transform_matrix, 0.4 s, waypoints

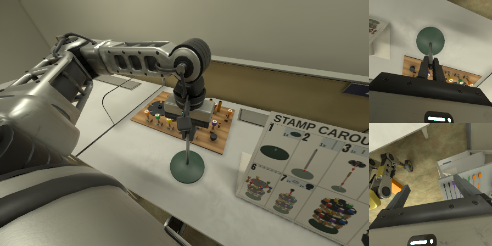R 57 -571 282, 0 0 -100, 0 -100 0, 110. L 316 156 194, 0 0 -100, -18 98 0, 12. Base. Head 31 45. Camera 110 43 478, 61 37 -70, 52 -85 0
right matrix: 1.000 0.000 0.000 0.057 0.000 -1.000 0.000 -0.571 0.000 0.000 -1.000 0.282; gripper: 0.110
left matrix: -0.983 -0.183 0.001 0.316 -0.183 0.983 0.000 0.156 -0.001 0.000 -1.000 0.194; gripper: 0.012
base: 0.000 0.000 0.000
head: 0.549 0.779

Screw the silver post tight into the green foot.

right matrix: 1.000 0.000 0.000 0.057 0.000 -1.000 0.000 -0.572 0.000 0.000 -1.000 0.282
left matrix: -0.772 0.636 0.001 0.316 0.636 0.772 -0.001 0.156 -0.001 0.000 -1.000 0.194; gripper: 0.009
head: 0.547 0.779
